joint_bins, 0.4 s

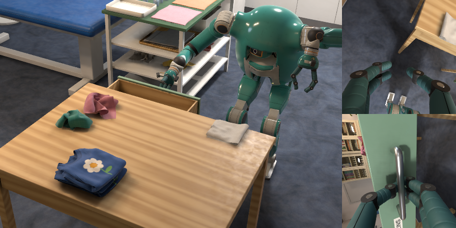R joints 11 41 18 125 -159 34 25, 533 -404 705, 95 1 -31, -31 2 -95, 0, tips 0 -2 143, 12 3 144, -12 3 145. L joints 149 100 -93 124 -85 81 -15, 510 293 920, 42 0 -91, 30 -94 14, 30, tips 0 24 145, 12 -23 147, -12 -23 147. Torso joints 276. Base. Camera 2437 580 1978, -75 -36 -55, -45 89 2

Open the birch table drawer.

123 121 133 133 134 128 118 0 128 128 128 128 128 128 128 128 128 128 128 128 128 128 128 128 60 128 128 128 128 128 128 128 128 128 128 128 128 128
